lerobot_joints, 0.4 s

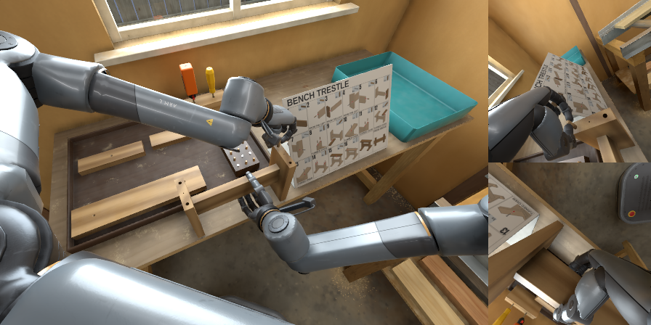R joints 65 36 -113 115 -16 -54 -75, 442 99 945, 74 67 -1, 0 -1 -100, 63, tips 17 5 124, 27 85 125, 6 85 124, -16 85 121. L joints 78 67 -93 125 42 -44 65, 538 48 1042, 5 -2 -100, -83 55 -5, 0, tips 17 -36 107, 25 -54 109, 6 -45 63, -13 -42 57. Torso joints 752. Base. Camera 120 21 1498, 57 17 -80, 29 -96 0
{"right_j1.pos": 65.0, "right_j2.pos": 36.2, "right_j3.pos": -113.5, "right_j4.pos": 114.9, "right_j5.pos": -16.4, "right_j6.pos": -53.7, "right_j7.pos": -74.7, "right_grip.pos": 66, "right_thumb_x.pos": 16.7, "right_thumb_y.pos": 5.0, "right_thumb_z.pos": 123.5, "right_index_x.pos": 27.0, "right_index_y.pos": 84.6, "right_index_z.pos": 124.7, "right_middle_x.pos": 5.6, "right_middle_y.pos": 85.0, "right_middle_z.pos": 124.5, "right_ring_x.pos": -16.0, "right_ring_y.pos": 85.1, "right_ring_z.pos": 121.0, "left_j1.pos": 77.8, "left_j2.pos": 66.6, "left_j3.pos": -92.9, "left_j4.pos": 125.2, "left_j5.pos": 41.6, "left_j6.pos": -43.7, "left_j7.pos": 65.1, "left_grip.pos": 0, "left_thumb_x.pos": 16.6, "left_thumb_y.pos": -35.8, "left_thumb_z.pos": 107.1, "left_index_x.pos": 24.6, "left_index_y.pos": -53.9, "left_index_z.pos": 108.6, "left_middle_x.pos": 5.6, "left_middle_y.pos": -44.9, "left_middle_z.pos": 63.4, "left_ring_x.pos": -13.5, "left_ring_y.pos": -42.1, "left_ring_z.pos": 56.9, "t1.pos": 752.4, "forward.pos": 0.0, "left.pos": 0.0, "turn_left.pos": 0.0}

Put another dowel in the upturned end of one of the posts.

{"right_j1.pos": 64.6, "right_j2.pos": 36.1, "right_j3.pos": -113.7, "right_j4.pos": 114.4, "right_j5.pos": -16.6, "right_j6.pos": -53.4, "right_j7.pos": -74.4, "right_grip.pos": 50, "right_thumb_x.pos": 21.4, "right_thumb_y.pos": 56.1, "right_thumb_z.pos": 110.6, "right_index_x.pos": 28.0, "right_index_y.pos": 61.1, "right_index_z.pos": 121.6, "right_middle_x.pos": 3.6, "right_middle_y.pos": 70.9, "right_middle_z.pos": 122.3, "right_ring_x.pos": -20.0, "right_ring_y.pos": 79.1, "right_ring_z.pos": 120.8, "left_j1.pos": 77.5, "left_j2.pos": 66.4, "left_j3.pos": -92.9, "left_j4.pos": 124.9, "left_j5.pos": 41.3, "left_j6.pos": -43.5, "left_j7.pos": 65.2, "left_grip.pos": 0, "left_thumb_x.pos": 18.1, "left_thumb_y.pos": -41.2, "left_thumb_z.pos": 105.0, "left_index_x.pos": 24.6, "left_index_y.pos": -48.6, "left_index_z.pos": 105.6, "left_middle_x.pos": 5.6, "left_middle_y.pos": -44.9, "left_middle_z.pos": 63.3, "left_ring_x.pos": -13.3, "left_ring_y.pos": -41.3, "left_ring_z.pos": 57.6, "t1.pos": 751.9, "forward.pos": 0.0, "left.pos": 0.0, "turn_left.pos": 0.0}
